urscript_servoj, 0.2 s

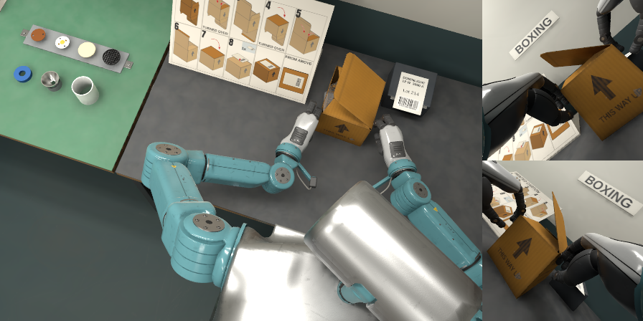R joints 27 29 -57 105 -25 -37 63, 518 -46 924, 57 25 -79, 72 32 62, 14, tips 15 32 124, 21 61 125, 4 61 125. L joints 45 38 -91 104 129 68 -71, 512 125 911, 74 -9 -66, -66 7 -75, 14, tips 15 -32 124, 21 -61 125, 4 -62 125. Torso joints 369. Base. Camera -48 136 2102, 30 10 -95, 32 -95 0
servoj([0.4785, 0.5028, -0.9886, 1.8356, -0.4438, -0.6502, 1.1062]) # right
rq_move(217) # right
set_thumb([0.015, 0.032, 0.124]) # right
set_index([0.021, 0.061, 0.125]) # right
set_middle([0.004, 0.061, 0.125]) # right
servoj([0.7794, 0.6699, -1.5843, 1.8164, 2.2601, 1.1836, -1.2396]) # left
rq_move(217) # left
set_thumb([0.015, -0.032, 0.124]) # left
set_index([0.021, -0.061, 0.125]) # left
set_middle([0.004, -0.062, 0.125]) # left
set_torso([0.369])
set_base([0.000, 0.000, 0.0000])

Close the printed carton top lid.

servoj([0.4837, 0.4968, -0.9974, 1.8348, -0.4392, -0.6505, 1.0995]) # right
rq_move(214) # right
set_index([0.023, 0.065, 0.126]) # right
set_middle([0.004, 0.062, 0.125]) # right
servoj([0.7818, 0.6613, -1.5875, 1.8166, 2.2637, 1.1800, -1.2527]) # left
rq_move(216) # left
set_index([0.023, -0.062, 0.125]) # left
set_base([0.000, 0.000, -0.0001])
